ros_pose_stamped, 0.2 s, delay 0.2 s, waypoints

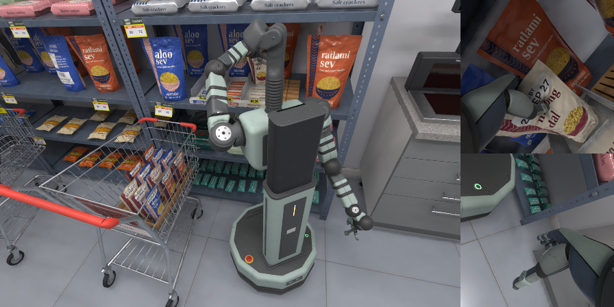R -214 -355 404, -19 -13 -97, 94 -30 -15, 81, tips 13 -10 103, 18 89 104, 3 90 105, -11 90 102. L 585 -202 1066, 30 -27 -92, -68 62 -40, 6, tips 13 -28 105, 18 -47 105, 3 -45 105, -11 -41 103. Base. Camera -683 404 1631, 72 -21 -67, -35 -93 -8
right_pose: {position: {x: -0.2136, y: -0.3552, z: 0.4043}, orientation: {x: -0.798, y: -0.592, z: 0.115, w: 0.006}}
right_gripper: {position: 0.0806}
right_thumb: {thumb_x: 0.0125, thumb_y: -0.0104, thumb_z: 0.1033}
right_index: {index_x: 0.0177, index_y: 0.0890, index_z: 0.1043}
right_middle: {middle_x: 0.0033, middle_y: 0.0896, middle_z: 0.1053}
right_ring: {ring_x: -0.0105, ring_y: 0.0899, ring_z: 0.1022}
left_pose: {position: {x: 0.5853, y: -0.2022, z: 1.0661}, orientation: {x: -0.395, y: 0.895, z: -0.189, w: 0.082}}
left_gripper: {position: 0.0060}
left_thumb: {thumb_x: 0.0132, thumb_y: -0.0276, thumb_z: 0.1046}
left_index: {index_x: 0.0180, index_y: -0.0471, index_z: 0.1053}
left_middle: {middle_x: 0.0031, middle_y: -0.0454, middle_z: 0.1046}
left_ring: {ring_x: -0.0109, ring_y: -0.0414, ring_z: 0.1029}
base: {forward: 0.0000, left: 0.0000, turn_left: 0.000}

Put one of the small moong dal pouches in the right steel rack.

right_pose: {position: {x: -0.2133, y: -0.3550, z: 0.4050}, orientation: {x: -0.799, y: -0.589, z: 0.120, w: 0.007}}
left_pose: {position: {x: 0.5935, y: -0.2169, z: 1.0627}, orientation: {x: -0.395, y: 0.895, z: -0.189, w: 0.082}}
left_gripper: {position: 0.0000}
left_thumb: {thumb_x: 0.0130, thumb_y: -0.0313, thumb_z: 0.1033}
left_index: {index_x: 0.0178, index_y: -0.0449, index_z: 0.1046}
left_middle: {middle_x: 0.0031, middle_y: -0.0450, middle_z: 0.1045}
left_ring: {ring_x: -0.0107, ring_y: -0.0405, ring_z: 0.1025}
base: {forward: -0.0002, left: -0.0002, turn_left: 0.000}
